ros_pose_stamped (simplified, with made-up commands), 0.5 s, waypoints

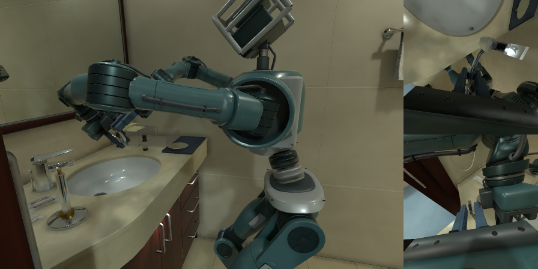R 443 184 268, 43 67 -61, 84 -54 0, 17. L 475 114 199, -36 -49 -79, -42 -68 61, 18. Base. Camera 57 767 406, 21 -94 -25, -98 -22 -2
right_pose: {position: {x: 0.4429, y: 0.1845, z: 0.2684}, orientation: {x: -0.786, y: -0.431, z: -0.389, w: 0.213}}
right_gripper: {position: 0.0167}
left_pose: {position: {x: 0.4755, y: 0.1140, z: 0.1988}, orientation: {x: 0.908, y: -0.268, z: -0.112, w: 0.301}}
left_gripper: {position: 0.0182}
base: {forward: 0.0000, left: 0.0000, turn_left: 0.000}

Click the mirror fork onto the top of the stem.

right_pose: {position: {x: 0.4348, y: 0.1062, z: 0.2653}, orientation: {x: -0.790, y: -0.465, z: -0.355, w: 0.181}}
right_gripper: {position: 0.0219}
left_pose: {position: {x: 0.5043, y: 0.1675, z: 0.1953}, orientation: {x: 0.881, y: -0.411, z: -0.051, w: 0.228}}
left_gripper: {position: 0.0000}
base: {forward: 0.0000, left: -0.0001, turn_left: 0.000}
